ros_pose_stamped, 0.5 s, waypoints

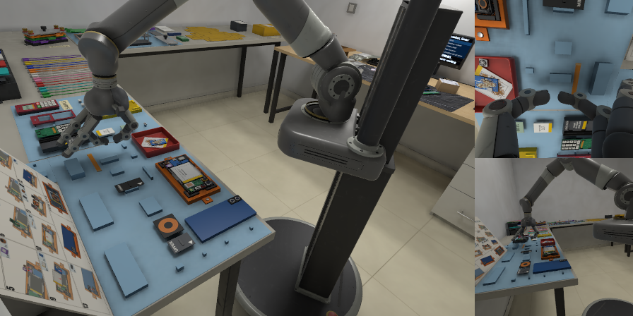R 623 303 55, 2 5 -100, 50 86 6, 13, tips 0 -19 158, 30 122 159, 0 17 160, -30 125 157. Base. Camera 47 863 534, 25 -79 -56, -92 -37 10
pose: {position: {x: 0.6229, y: 0.3030, z: 0.0545}, orientation: {x: 0.260, y: 0.965, z: 0.028, w: 0.005}}
gripper: {position: 0.0127}
thumb: {thumb_x: 0.0000, thumb_y: -0.0191, thumb_z: 0.1579}
index: {index_x: 0.0303, index_y: 0.1225, index_z: 0.1590}
middle: {middle_x: 0.0000, middle_y: 0.0169, middle_z: 0.1602}
ring: {ring_x: -0.0303, ring_y: 0.1248, ring_z: 0.1567}
base: {forward: 0.0000, left: 0.0000, turn_left: 0.000}

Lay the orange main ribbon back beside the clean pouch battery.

pose: {position: {x: 0.6910, y: 0.3274, z: 0.0261}, orientation: {x: 0.260, y: 0.965, z: 0.043, w: 0.013}}
gripper: {position: 0.0130}
thumb: {thumb_x: 0.0000, thumb_y: -0.0190, thumb_z: 0.1579}
index: {index_x: 0.0303, index_y: 0.1257, index_z: 0.1559}
middle: {middle_x: 0.0000, middle_y: 0.0168, middle_z: 0.1600}
ring: {ring_x: -0.0303, ring_y: 0.1249, ring_z: 0.1566}
base: {forward: 0.0001, left: 0.0000, turn_left: 0.000}
